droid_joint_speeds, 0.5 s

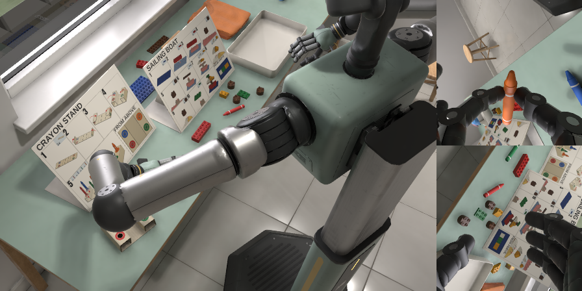R joints 78 91 -101 117 -29 22 45, 458 -302 263, 34 69 -64, 14 64 76, 56, tips 0 -48 145, 23 26 146, 0 26 147, -23 27 147. L joints 42 78 -77 97 -49 39 -6, 359 303 146, -9 -79 -60, 34 55 -77, 8, tips 0 14 145, 23 -77 145, 0 -12 147, -23 -78 145. Torso joints 824. Base. Camera -328 697 1336, 47 -39 -79, -60 -80 3

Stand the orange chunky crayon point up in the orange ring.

[0.00, 0.00, 0.00, 0.00, 0.00, 0.00, 0.00, 0.56, 0.000, 0.000, 0.000, 0.000, 0.000, 0.000, 0.000, 0.000, 0.000, 0.000, 0.000, 0.000, -0.29, 0.25, 0.08, -0.02, 0.40, 0.26, 1.19, 1.00, 0.000, 0.000, 0.000, 0.000, 0.000, 0.000, 0.000, 0.000, 0.000, 0.000, 0.000, 0.000, 0.000, 0.000, 0.000, 0.000]
